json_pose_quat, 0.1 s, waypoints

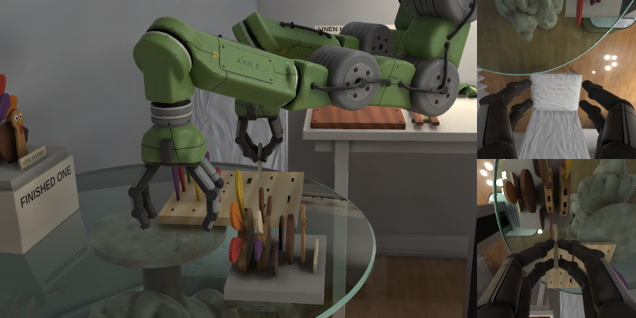R 426 95 228, 0 -14 -99, 100 0 0, 0, tips 18 -9 146, 18 8 146, -18 8 146, -18 -9 146. L 503 502 259, 0 0 -100, -100 0 0, 79, tips 18 48 147, 18 -47 147, -18 -47 147, -18 47 147. Base. Camera 267 1365 651, 15 -93 -32, -99 -15 -3
{"right": {"position": [0.426, 0.095, 0.228], "rotation": [0.050, 0.706, 0.705, -0.050], "gripper": 0.000, "thumb": [0.018, -0.009, 0.146], "index": [0.018, 0.008, 0.146], "middle": [-0.018, 0.008, 0.146], "ring": [-0.018, -0.009, 0.146]}, "left": {"position": [0.503, 0.502, 0.259], "rotation": [0.000, -0.706, 0.708, -0.003], "gripper": 0.079, "thumb": [0.018, 0.048, 0.147], "index": [0.018, -0.047, 0.147], "middle": [-0.018, -0.047, 0.147], "ring": [-0.018, 0.047, 0.147]}, "base": [0.000, 0.000, 0.000]}

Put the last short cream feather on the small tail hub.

{"right": {"position": [0.412, 0.142, 0.226], "rotation": [0.058, 0.705, 0.704, -0.059], "thumb": [0.018, 0.003, 0.140], "index": [0.018, -0.010, 0.137], "middle": [-0.018, -0.010, 0.137], "ring": [-0.018, 0.009, 0.137]}, "left": {"gripper": 0.080, "thumb": [0.018, 0.047, 0.147], "index": [0.018, -0.048, 0.146], "middle": [-0.018, -0.048, 0.147]}}
